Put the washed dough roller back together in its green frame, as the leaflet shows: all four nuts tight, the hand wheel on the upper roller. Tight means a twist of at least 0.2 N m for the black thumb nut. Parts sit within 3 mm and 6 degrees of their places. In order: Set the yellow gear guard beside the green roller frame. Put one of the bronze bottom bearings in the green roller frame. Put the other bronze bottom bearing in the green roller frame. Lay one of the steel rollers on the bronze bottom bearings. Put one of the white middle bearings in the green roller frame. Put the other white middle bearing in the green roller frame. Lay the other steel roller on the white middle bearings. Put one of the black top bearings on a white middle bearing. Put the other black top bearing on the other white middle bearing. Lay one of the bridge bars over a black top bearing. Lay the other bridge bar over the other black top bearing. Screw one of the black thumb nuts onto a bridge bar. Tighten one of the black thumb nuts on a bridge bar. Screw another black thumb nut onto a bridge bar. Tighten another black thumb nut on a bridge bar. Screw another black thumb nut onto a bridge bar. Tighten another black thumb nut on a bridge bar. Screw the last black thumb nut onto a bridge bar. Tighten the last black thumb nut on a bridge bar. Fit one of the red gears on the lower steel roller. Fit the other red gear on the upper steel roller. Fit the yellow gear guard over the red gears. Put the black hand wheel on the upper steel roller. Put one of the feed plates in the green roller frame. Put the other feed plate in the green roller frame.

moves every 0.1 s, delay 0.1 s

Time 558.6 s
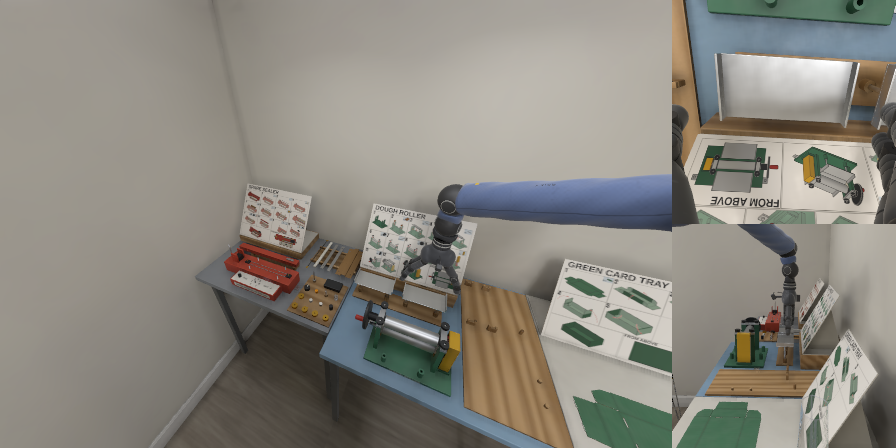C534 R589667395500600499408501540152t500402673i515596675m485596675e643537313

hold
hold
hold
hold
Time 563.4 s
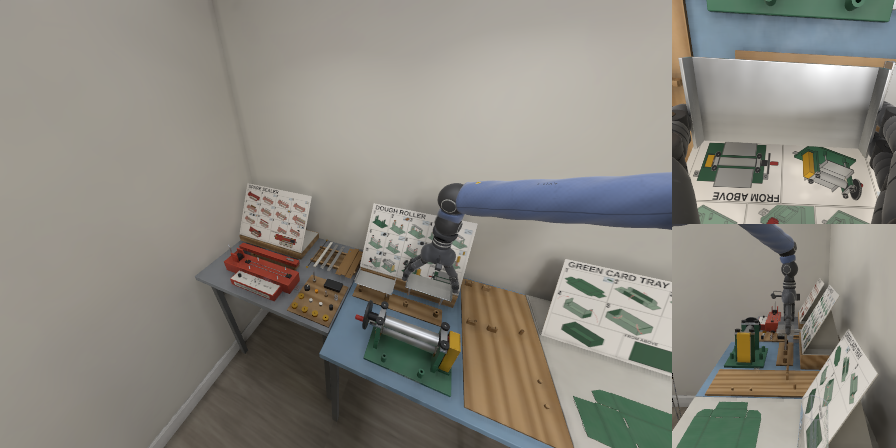C534 R589662395500600499409501540152t500408676i515587678m485587678e644535312

R496447497e499470493
R491449492e499471492
R482459480e502479491
R473472470e498475492
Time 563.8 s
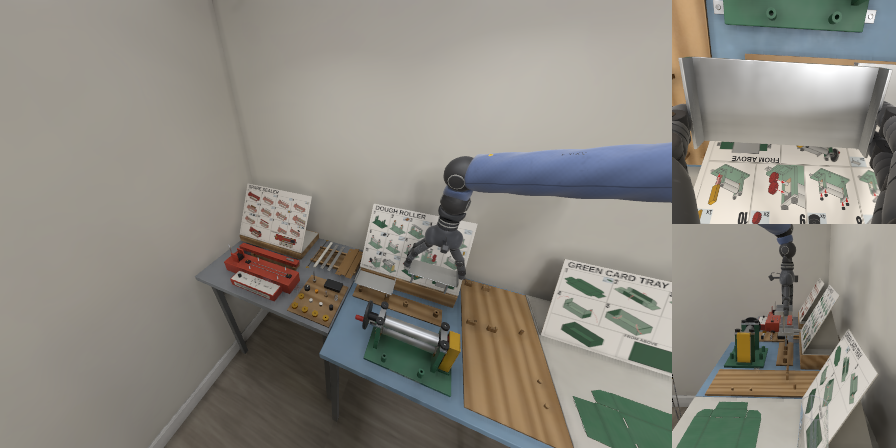C534 R586641393500600500409500541152t500408676i515587678m485587678e645523308

R468488463e495474494
R467502462e496489499
R471519467e500509504
R479531476
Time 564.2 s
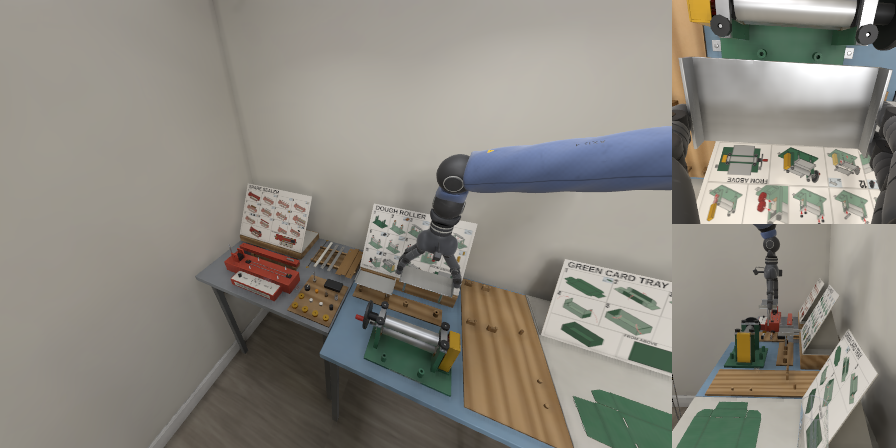C534 R574639378501600500409501540152t500408676i515587678m485587678e644514306

R488539487
R494542494t500526508
R497543497e498529511
R498540499e499529509
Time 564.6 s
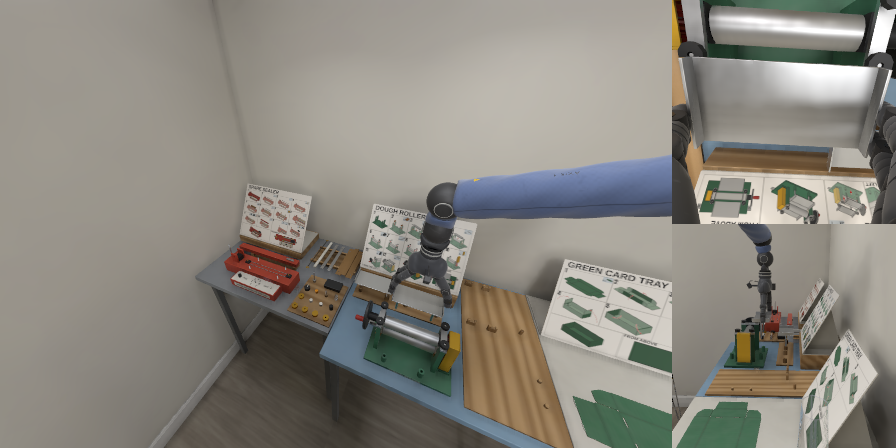C534 R570659373501600499409501540152t500408676i515587678m485587678e644527310

R498532499e502531506
R499525498e504528503
R499512499e503517501
Re501505500
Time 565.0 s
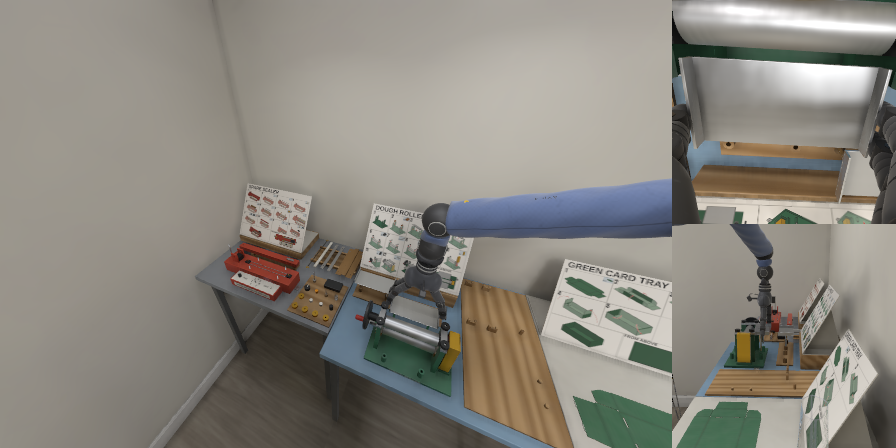C534 R570670373501600499408501540152t500408676i515587678m485587678e644535312

hold
hold
R499502500500500499500
R499505500
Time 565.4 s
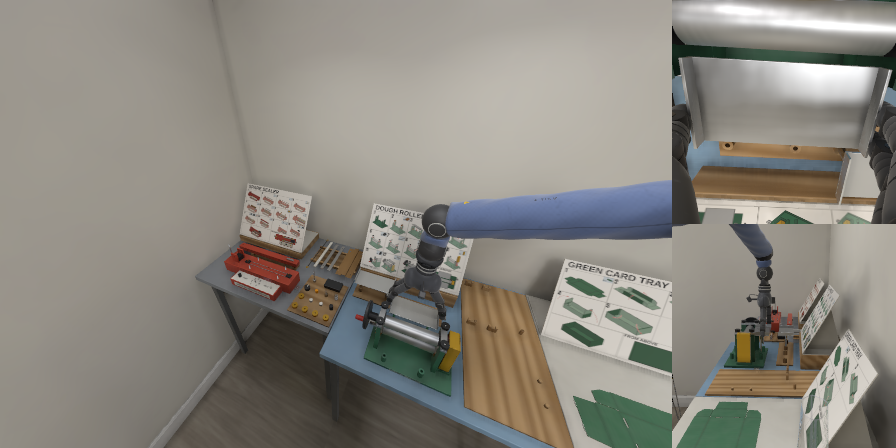C534 R570670373501600499408501540152t500408676i515587678m485587678e644536313

R499505500499500499500
R499503500
R498503499
R498503499
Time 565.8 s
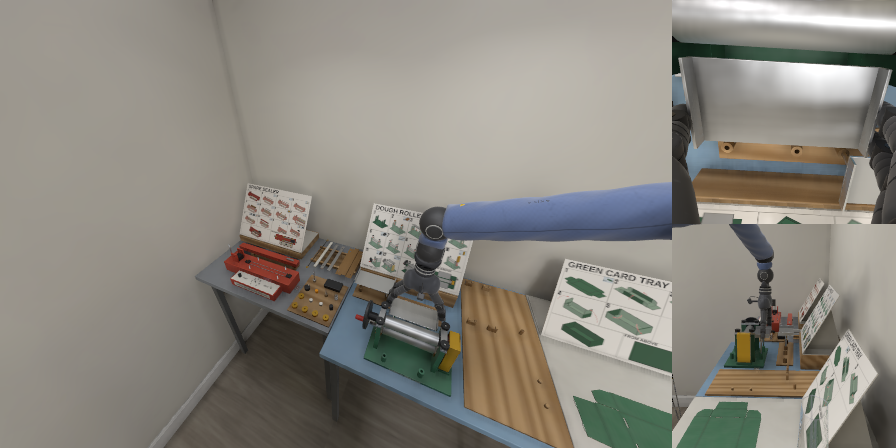C534 R570673373502600498409502540152t500408676i515587678m485587678e643537313

hold
R499499500
hold
hold
R498505499
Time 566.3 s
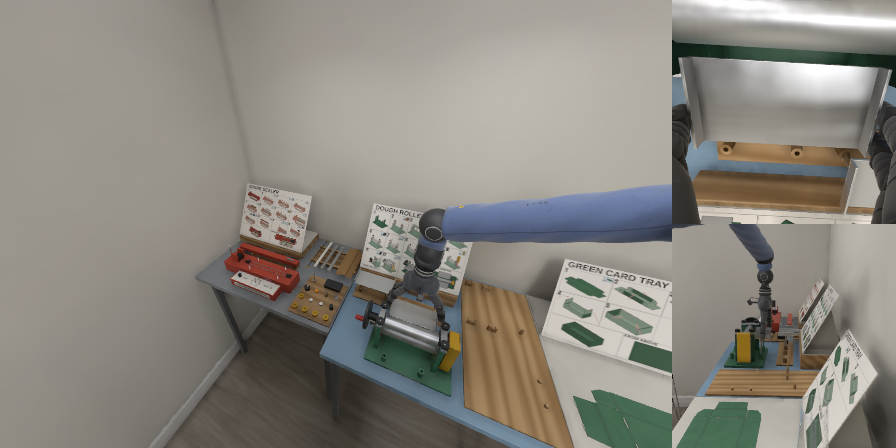C534 R570674373502600498408502540152t500408676i515587678m485587678e643538314

R498512499
R499513499
R499510500
hold
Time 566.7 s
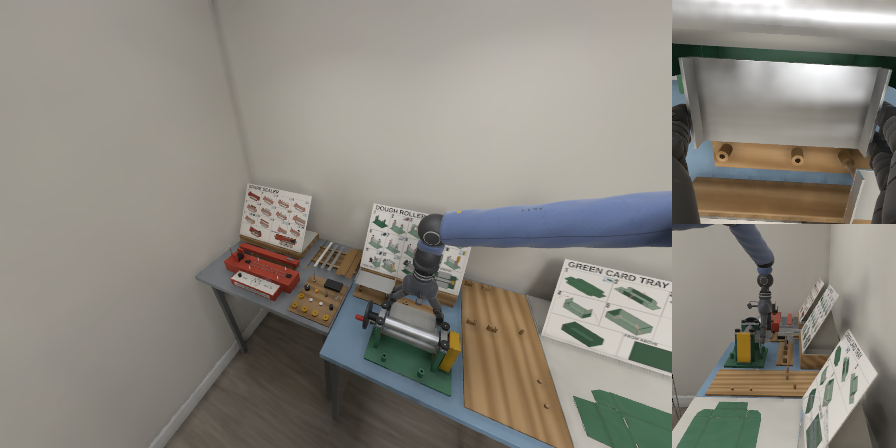C534 R570679373502600498409502540152t500408676i515587678m485587678e643541314

hold
Rt500525508m500479506
hold
R499499499t500519506i500486504m500484504
Rt500506503i500495502m500495502
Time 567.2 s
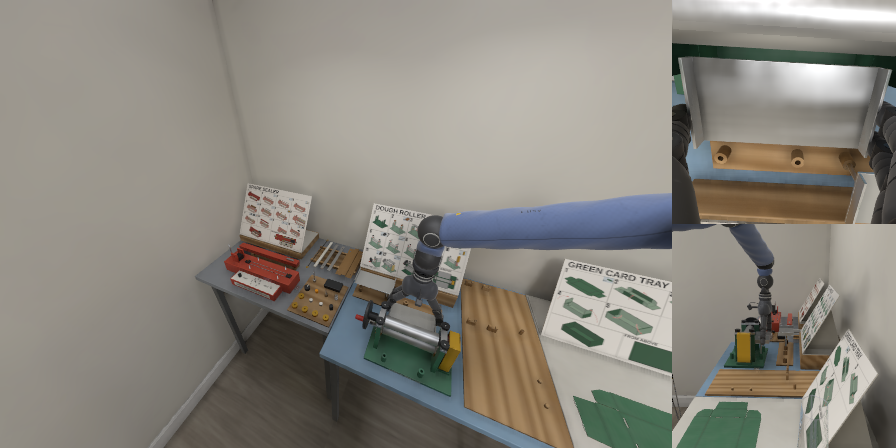C534 R570679373502600498409502540152t500407676i515587678m485587678e643543315

Rt500499500i500501500m500501500
Rt500498499i500502500m500502500
Rt500498499i500503500m500503500
Rt500497498i500503499m500503499
Rt500495497i500506497m500506497
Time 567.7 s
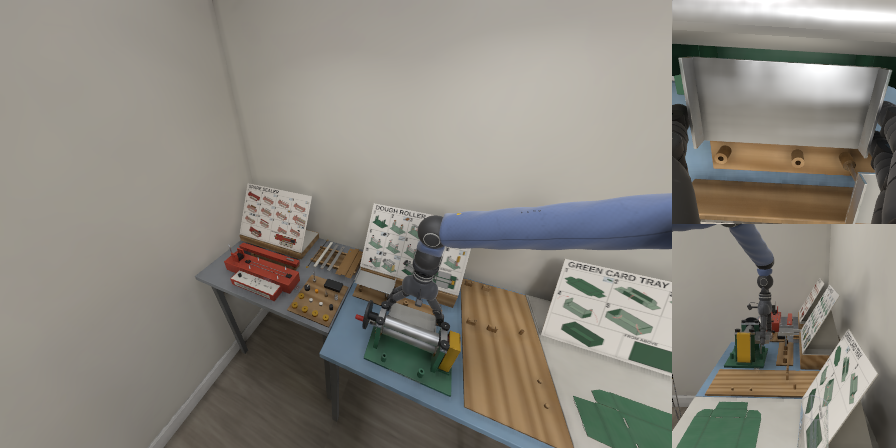C534 R570679373502600498409502540152t500404675i515591678m485591677e643543315

Rt500498498
hold
Rt500501500
hold
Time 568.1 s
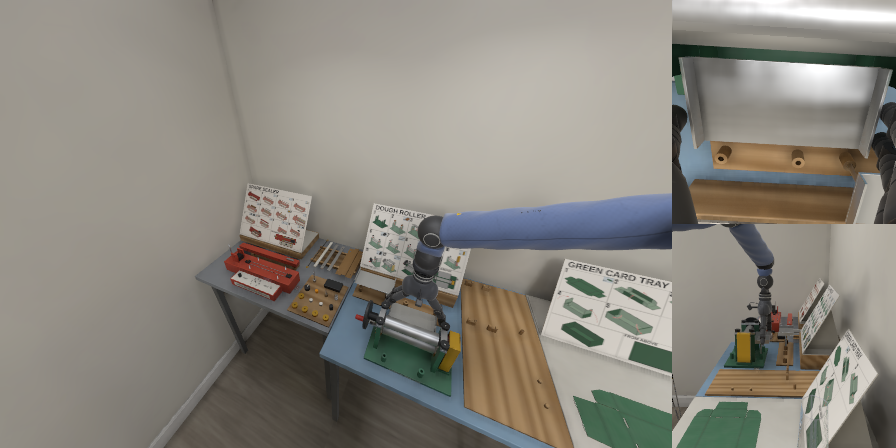C534 R570680373502600498408502540152t500401673i515596675m485596675e643543315

hold
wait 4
R498497500
R498487500
R499475500
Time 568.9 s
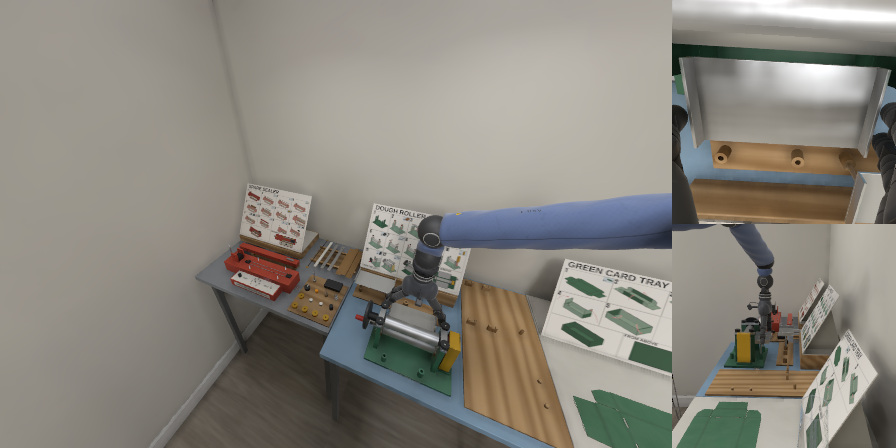C534 R570679373502600498408502540152t500402673i515597675m485597675e643542315

R499465499e504477493
R498460499e501474494
R495458505e497475497
R490465512e491482503
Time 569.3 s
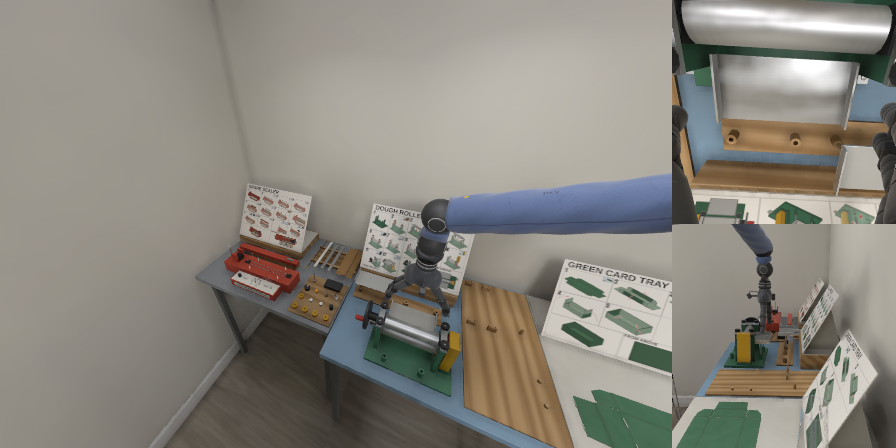C534 R569664373502600499409502540152t500402673i515597675m485597674e644533312

R480481524500500500500e480492514
R472499534
R467507539500499500500
R468507539501499500500
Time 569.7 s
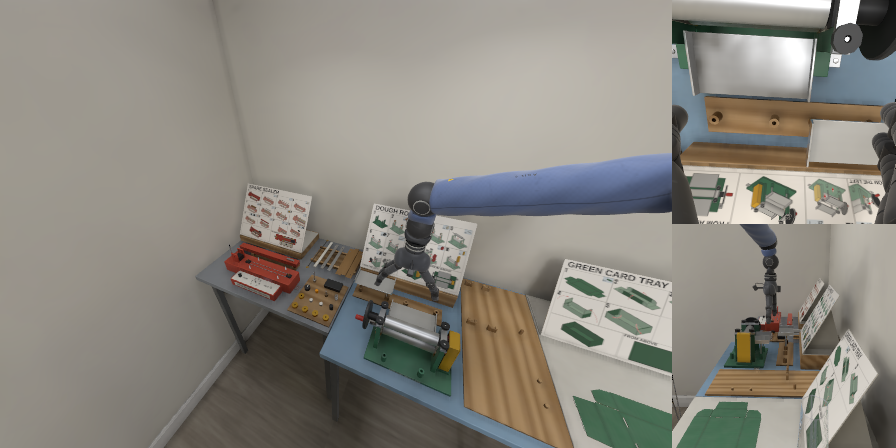C534 R560658385501600498408502540152t500402673i515597675m485597674e635529318

R468507538e463510525
R469508537
R470508536502500500500
R472510533
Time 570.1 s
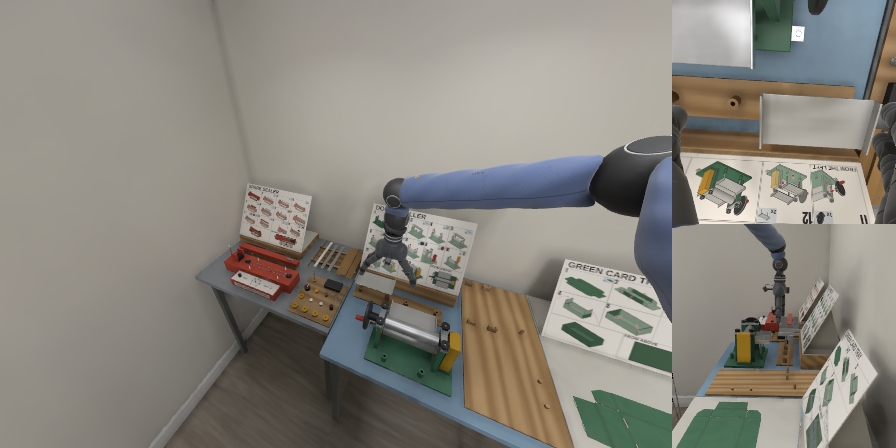C534 R546662403501600499408501540152t500402673i515597675m485597674e615535331

R481515522
R490517511
R497510503
hold
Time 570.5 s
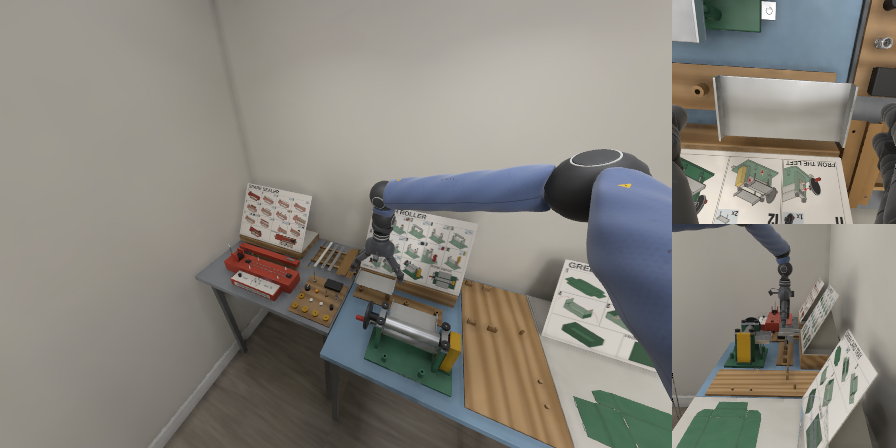C534 R541668409501600499408501540152t500402673i515597675m485597674e608541335

hold
R499499499
R499501500
R499508500501500501500e500507501
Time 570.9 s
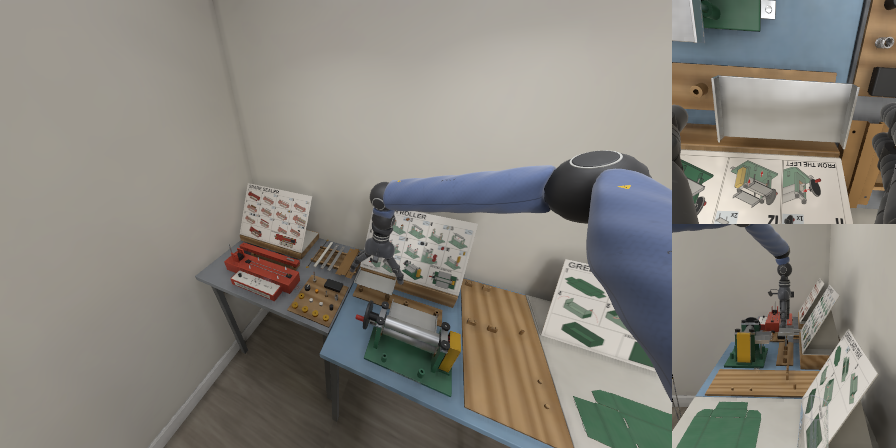C534 R541668409501600500408501540152t500402673i515597675m485597674e608540335

R499516499e499512502
R499520499e497515503
R499521499
R498517499500500500500
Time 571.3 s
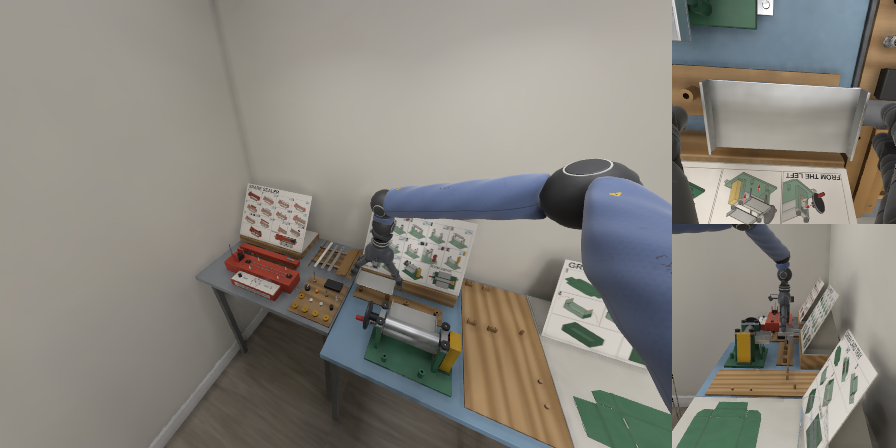C534 R541676409500600501408500540152t500402673i515597675m485597674e608544335

R499512499
R499505500
hold
hold
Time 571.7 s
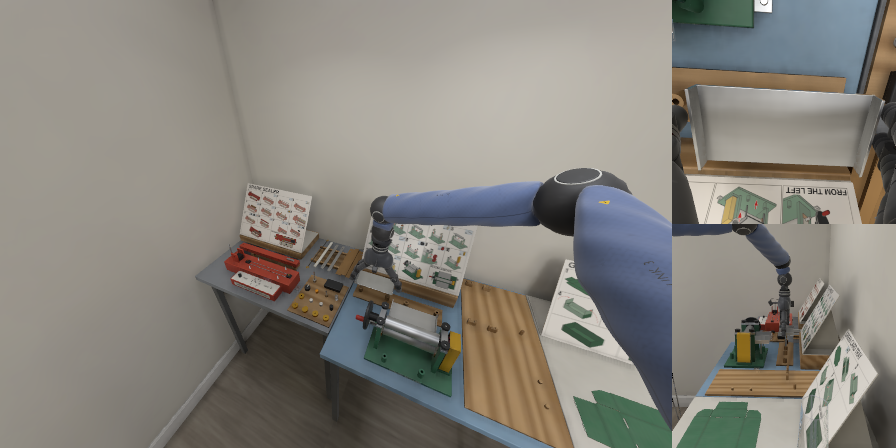C534 R541681409500600501408500540152t500402673i515597675m485597674e607548336

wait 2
Rt500504503i500496503m500496503
Rt500505503i500495503m500495503
Rt500505503i500494503m500494503
Rt500504502i500492502m500493502
Rm500494501
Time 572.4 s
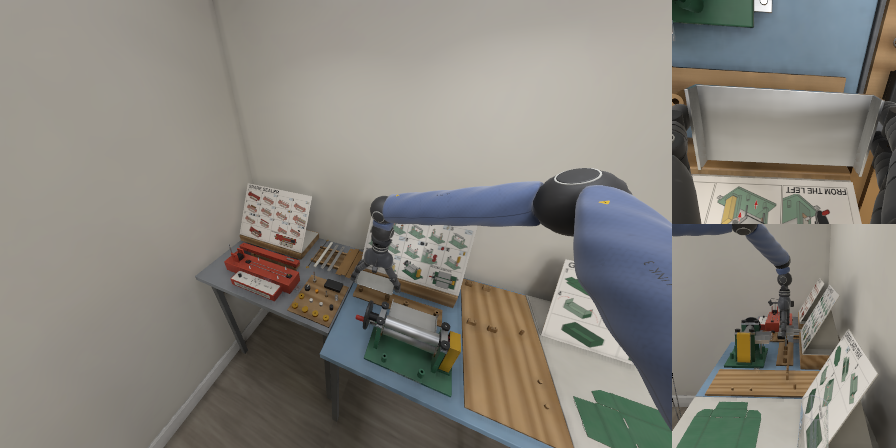C534 R541681409500600501408500540152t500406675i515592677m485593677e607548336

R499499499i500498501m500498501
Rt500512504i500492503m500492503
Rt500522507i500484506m500485506
Rt500523507i500481506m500481506
Rt500525508i500477506m500478506
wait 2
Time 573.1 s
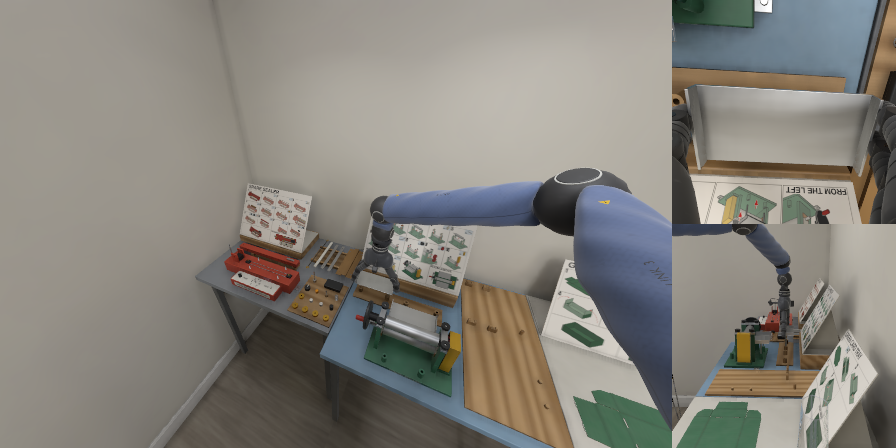C534 R541680409500600501408500540152t500409677i515589678m485589678e607548336

Ri500480505m500481505
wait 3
R499499499
R499496499
R499491499
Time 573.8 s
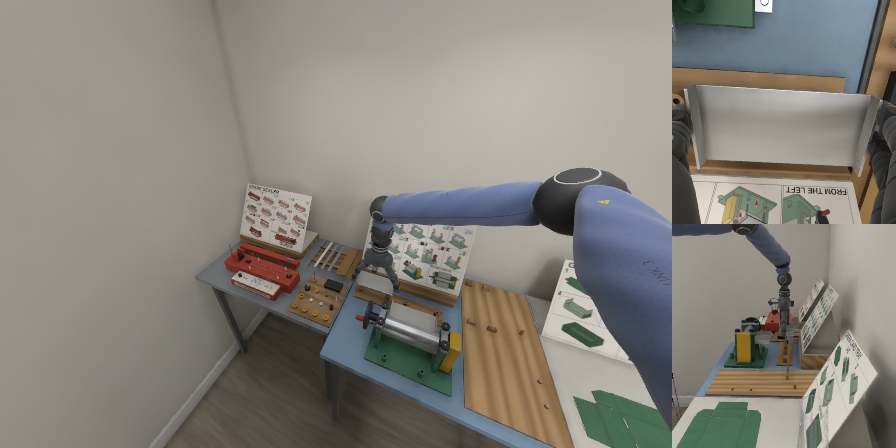C534 R541680409500600500408500540152t500408677i515588678m485588678e607548336

R499485500
R498480500
R498477500
R498479499
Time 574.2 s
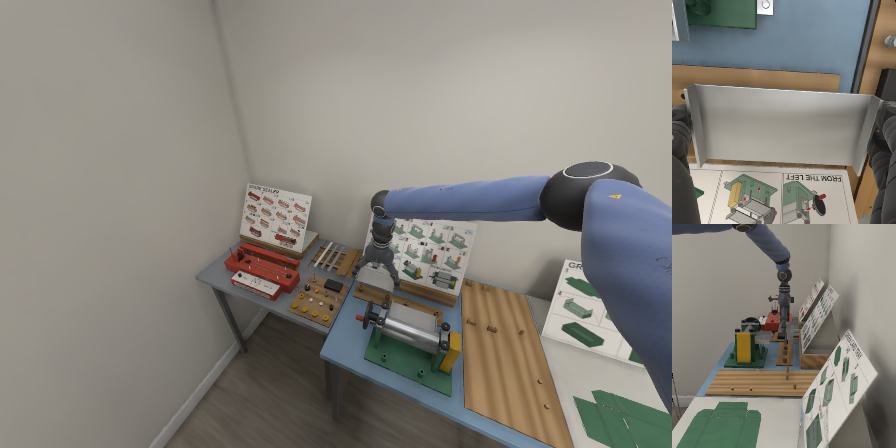C534 R541674409500600501408499540152t500408677i515588678m485588678e608545335

R499488499
hold
R499498500
Re497499501
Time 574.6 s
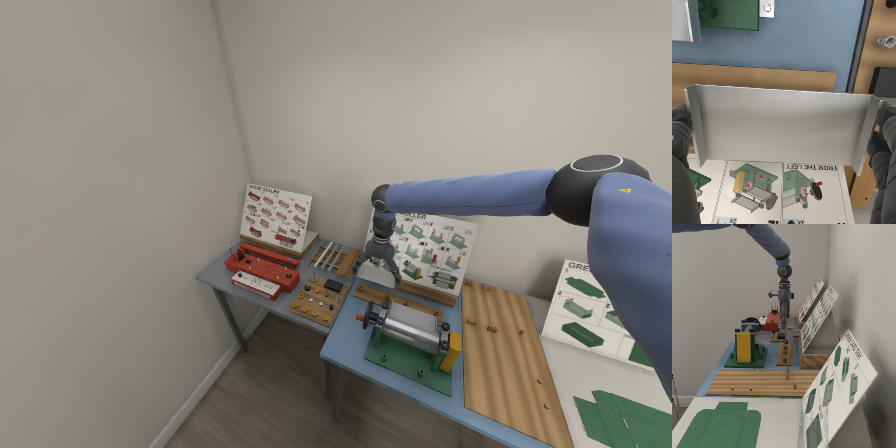C534 R541670409500600500408500540152t500408677i515588678m485588678e609542334

hold
R498498499
hold
hold
hold
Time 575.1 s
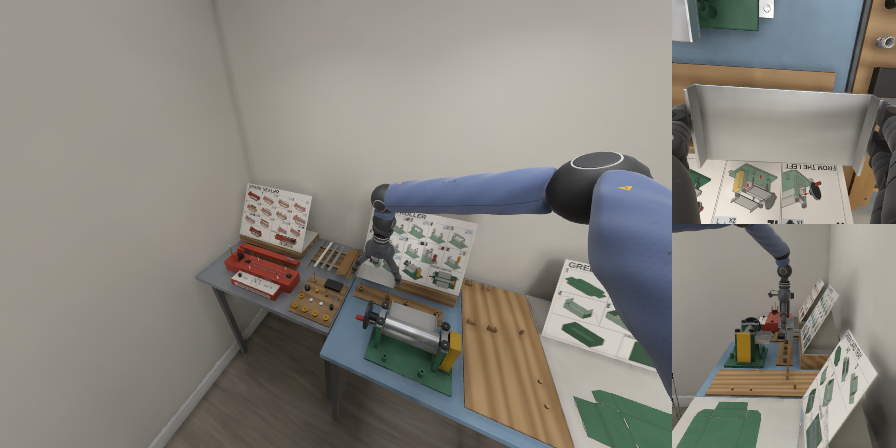C534 R541670409500600500408500540152t500408677i515588678m485588678e609541334

R499499499
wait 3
R499485500
R499470500
R499456499e500474496
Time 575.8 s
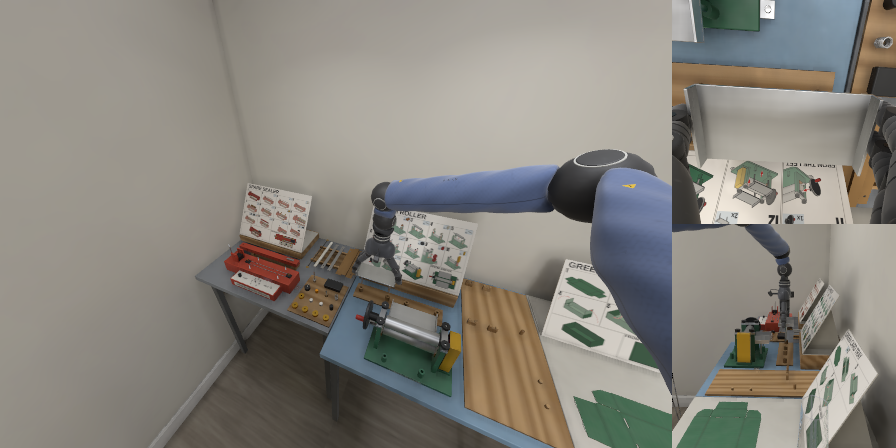C534 R541664409500600501408500540152t500408677i515588678m485588678e609537333

R499450496e501470494
R500445492e505468491
R501446486e509469488
R503452475e514468484
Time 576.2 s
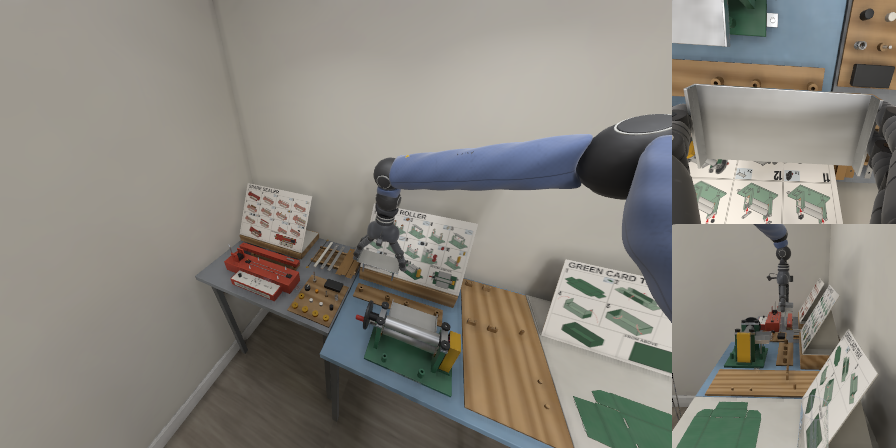C534 R541645407500600501408499540152t500408677i515588678m485588678e611527331

R505460464e516461479
R506471456e520466477
R507481450e526479477
R508491446e531492478
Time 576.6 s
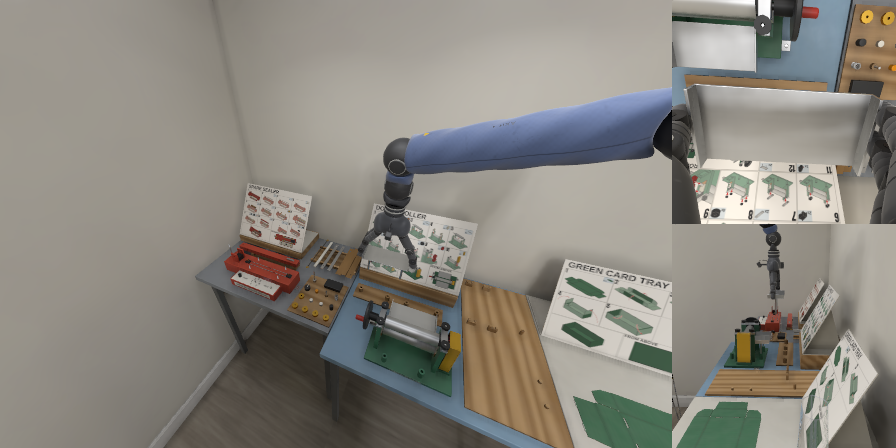C534 R544630391500600502408499540152t500408677i515588678m485588678e619510322

R508496445e531496478
R507499445e530499479
R507500444e529500479
R507502445499499501500e528501478
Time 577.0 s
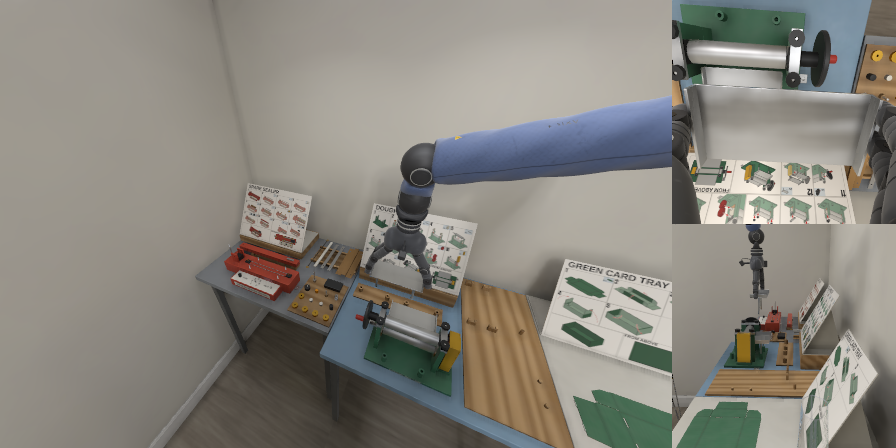C534 R548629368500600502408499540152t500408677i515588678m485588678e632507312

R507505445e527503479
R507513448e523509484
R506522454e520516490
R504532463e515524497
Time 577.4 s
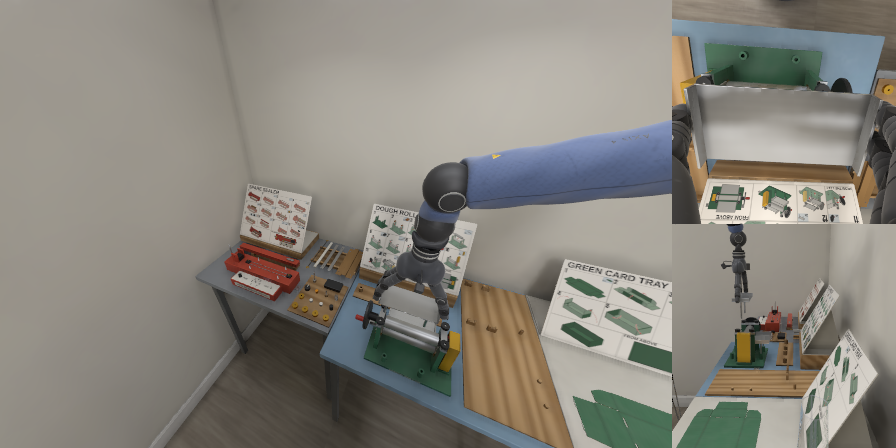C534 R552635344499600502408498539152t500408677i515588678m485588678e645510303

R503538473e512529502
R501543482e507533507
R500544489499500500500e504534509
R499544494e502535510
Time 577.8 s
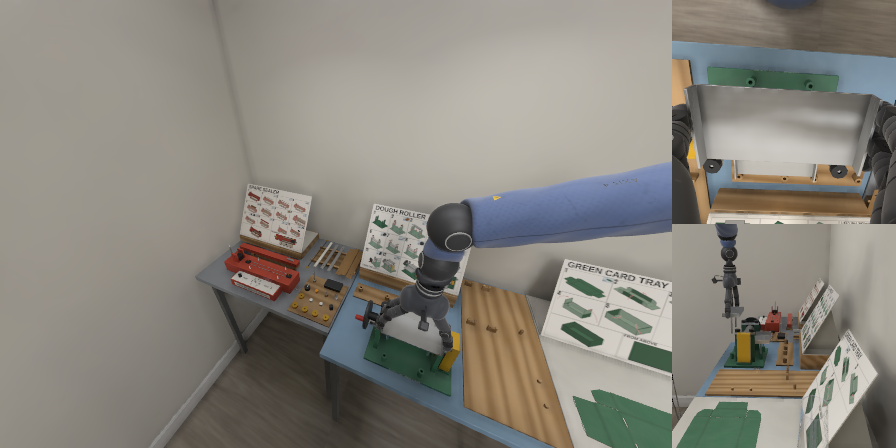C534 R554653336499600501408499539152t500408677i515588678m485588678e648522306

R499542497
R499535499e504538506
R499525499e506532502
R499513499
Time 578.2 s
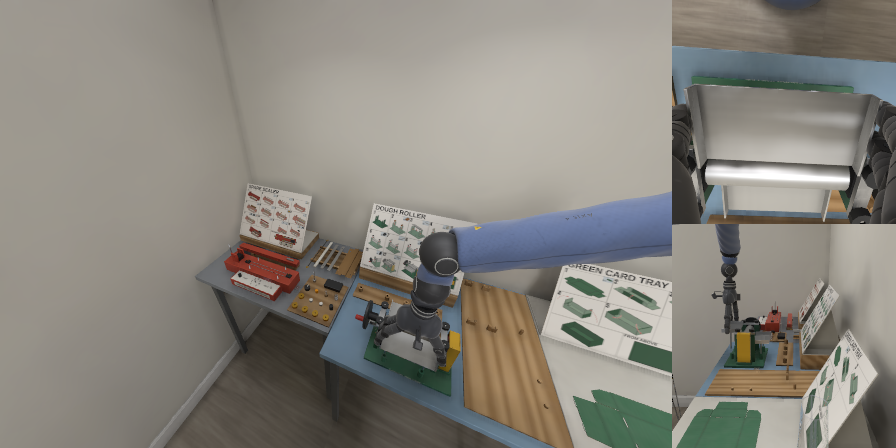C534 R554668335499600500408499539152t500408677i515588678m485588678e648534309

R499503499
hold
hold
hold
